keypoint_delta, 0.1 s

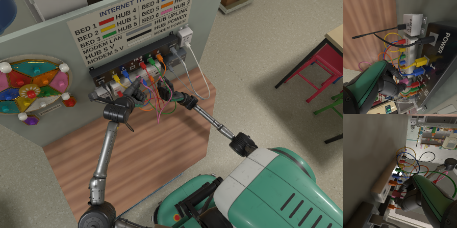R 43 879 542, -35 -83 44, -81 2 -59, 2, tips 16 36 124, 16 60 125, 7 45 63, -10 43 56, -22 41 51. L -55 754 454, 39 3 92, 6 -100 0, 2, tips 18 -34 125, 16 -56 125, 7 -45 62, -10 -43 56, -22 -42 51. Base. Camera 1099, 9 92 39, 100 -9 0

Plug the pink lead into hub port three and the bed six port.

R500500500497500497504500503t504527488i504472487r500500500l501499501 L493499512498505501499496501t499486495i502514495m500500501r500500500l501500501 B500500500
